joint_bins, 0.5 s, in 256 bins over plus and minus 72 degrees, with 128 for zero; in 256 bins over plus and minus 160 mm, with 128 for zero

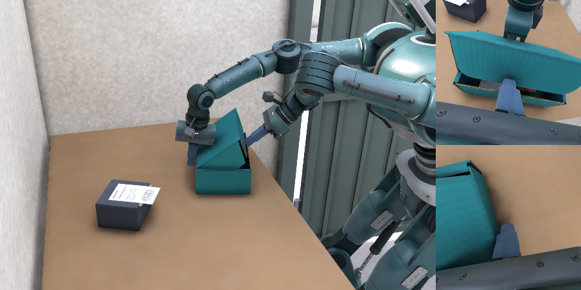R joints 89 0 -115 37 105 -68 -55, 640 -63 54, 14 0 -99, 99 1 14, 0. L joints 105 -5 -119 104 51 -77 122, 468 -68 120, 74 0 -67, 0 -100 0, 0. Torso joints 390. Base. Camera 578 1166 756, -1 -89 -47, -100 1 1

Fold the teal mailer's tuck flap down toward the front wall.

124 126 129 122 127 129 125 0 125 131 131 125 136 134 120 0 128 128 128 128
